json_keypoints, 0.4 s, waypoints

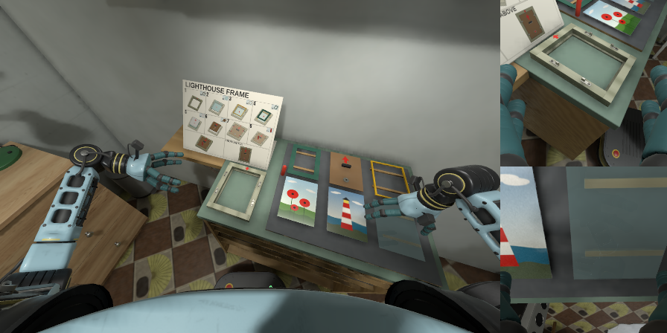R 301 -456 79, -3 0 -100, -32 -95 1, 112, tips 19 -78 124, 19 77 124, -19 77 124, -19 -78 124. L 444 236 152, 12 -89 -43, -97 -20 16, 112, tips 19 66 131, 19 -66 131, -19 -66 131, -19 66 131. Base. Camera 126 -1 602, 60 -1 -80, -1 -100 0
{"right": {"points": [304.4, -456.7, 199.0, 322.5, -394.1, 78.6, 280.2, -518.8, 79.4], "thumb": [18.6, -77.6, 123.8], "index": [18.6, 77.3, 123.6], "middle": [-18.6, 77.3, 123.6], "ring": [-18.6, -77.7, 123.7]}, "left": {"points": [429.7, 343.6, 204.0, 380.1, 223.0, 162.3, 507.4, 249.9, 141.3], "thumb": [18.6, 66.1, 131.0], "index": [18.6, -66.1, 131.0], "middle": [-18.6, -66.1, 131.0], "ring": [-18.6, 66.1, 131.0]}, "base": [0.0, 0.0, 0.000]}

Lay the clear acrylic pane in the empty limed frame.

{"right": {"points": [287.3, -502.0, 172.8, 308.1, -439.5, 52.8, 265.8, -564.3, 52.8], "thumb": [18.6, -77.7, 123.5], "index": [18.6, 77.8, 123.2], "middle": [-18.6, 77.8, 123.2], "ring": [-18.6, -78.3, 123.3]}, "left": {"points": [430.2, 342.5, 204.0, 380.7, 221.9, 162.2, 507.9, 248.8, 141.3]}, "base": [0.1, 0.0, 0.000]}
